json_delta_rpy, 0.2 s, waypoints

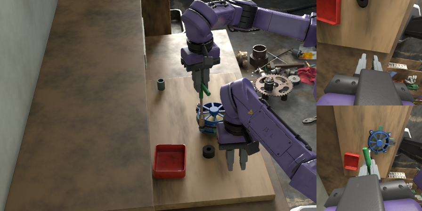R 490 -24 215, 0 0 -100, -94 -34 0, 11. L 415 201 131, 0 0 -100, -100 -6 0, 21. Base. Camera 538 1027 982, 6 -78 -62, -100 -1 -7

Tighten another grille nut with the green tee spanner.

{"right": {"position": {"x": 0.1, "y": -0.4, "z": -0.3}, "rotation": {"roll": 0.2, "pitch": 0.0, "yaw": -11.9}, "grip": 0.00}, "left": {"position": {"x": -0.7, "y": 0.8, "z": -0.1}}, "base": {"forward": -0.2, "left": 0.0, "turn_left": 0.0}}
